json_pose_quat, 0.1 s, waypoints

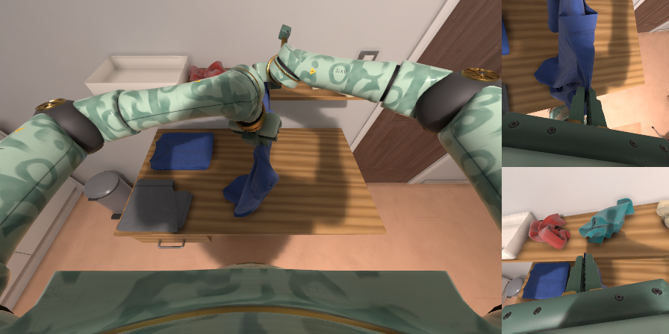R 682 -45 1301, 83 21 -52, 22 -97 -4, 3. L 443 -36 1238, 32 -28 -90, -39 -91 14, 6. Base. Head 0 54. Camera 89 1 1607, 58 0 -81, 0 -100 0
{"right": {"position": [0.682, -0.045, 1.301], "rotation": [0.071, -0.866, -0.088, -0.487], "gripper": 0.003}, "left": {"position": [0.443, -0.036, 1.238], "rotation": [0.110, 0.959, -0.182, 0.190], "gripper": 0.006}, "base": [0.000, 0.000, 0.000], "head": [-0.001, 0.948]}

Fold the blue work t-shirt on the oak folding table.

{"right": {"position": [0.683, -0.097, 1.247], "rotation": [0.069, -0.866, -0.087, -0.487], "gripper": 0.001}, "left": {"position": [0.442, -0.089, 1.188], "rotation": [0.104, 0.955, -0.200, 0.192], "gripper": 0.007}, "head": [-0.001, 0.931]}
